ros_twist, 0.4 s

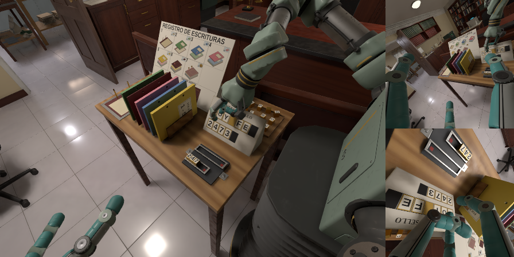R 427 -45 985, 37 11 -92, 93 -2 37, 35, tips 0 28 102, 21 12 146, -21 12 147. L 433 389 1175, 54 -84 -7, -84 -54 -3, 142, tips 0 82 147, 71 -41 147, -71 -41 147. Camera 211 345 1411, 46 -51 -73, -80 -60 -8

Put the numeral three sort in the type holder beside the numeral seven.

right_twist: {linear: {x: -0.013, y: -0.257, z: 0.038}, angular: {x: -0.18, y: 0.18, z: 0.25}}
right_gripper: {position: 0.035}
right_thumb: {thumb_x: 0.000, thumb_y: 0.000, thumb_z: 0.002}
right_index: {index_x: 0.000, index_y: 0.000, index_z: 0.000}
right_middle: {middle_x: 0.000, middle_y: 0.000, middle_z: 0.000}
left_twist: {linear: {x: 0.000, y: 0.000, z: 0.000}, angular: {x: 0.00, y: 0.00, z: 0.00}}
left_gripper: {position: 0.142}
left_thumb: {thumb_x: 0.000, thumb_y: 0.000, thumb_z: 0.000}
left_index: {index_x: 0.000, index_y: 0.000, index_z: 0.000}
left_middle: {middle_x: 0.000, middle_y: 0.000, middle_z: 0.000}
